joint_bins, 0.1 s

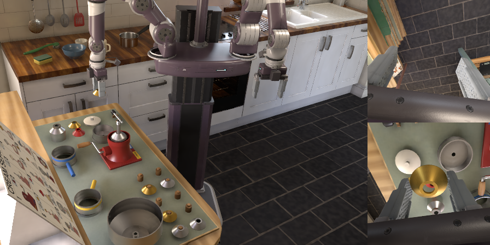R joints 84 38 6 132 0 3 -18, 93 -475 216, 0 -1 -100, 91 42 0, 57. L joints 1 13 16 111 0 40 -1, 404 197 363, 0 0 -100, 0 100 0, 94. Torso joints 930. Base. Camera 1621 -333 1012, -83 14 -53, 13 99 6

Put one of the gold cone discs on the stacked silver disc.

125 128 128 127 128 129 131 131 128 128 128 128 128 128 128 255 128 128 128 128
